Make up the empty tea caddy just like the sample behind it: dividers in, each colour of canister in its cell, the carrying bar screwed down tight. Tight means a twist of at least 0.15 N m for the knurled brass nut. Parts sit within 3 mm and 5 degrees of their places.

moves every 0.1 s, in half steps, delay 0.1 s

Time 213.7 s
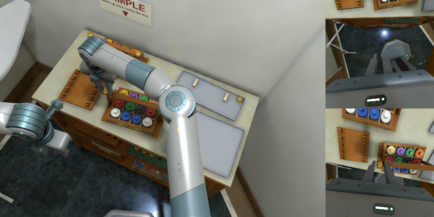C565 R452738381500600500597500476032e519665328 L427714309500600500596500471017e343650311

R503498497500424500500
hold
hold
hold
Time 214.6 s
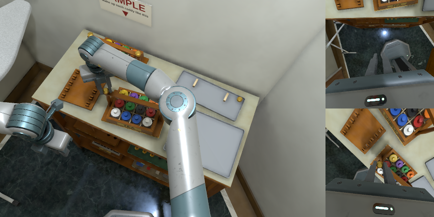C565 R452738381500600500596500528024e519666328 L427714309500600500596500471017e343650311

R503498497501502499500
R503498497501534499500
R503498497500576500500
R503498497500610500500
R503498497500624500500
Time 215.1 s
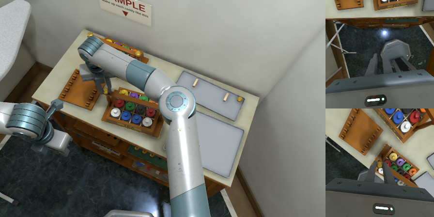C565 R452738381500600500599500511024e519666328 L427714310500600500596500471017e343650311

R503498497500628500500e491488497
R503498497500628500500
R503498497500628500500
R503498497500628500500
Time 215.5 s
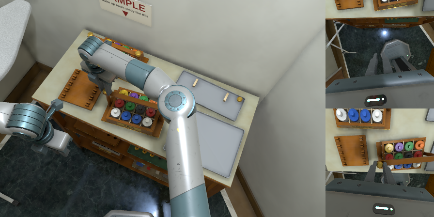C565 R452738381500600500581500441024e519664328 L427714310500600500596500471017e343650311

R503498497500630500500
R503498497500630500500
R503498497500630500500
R503498497500628500500
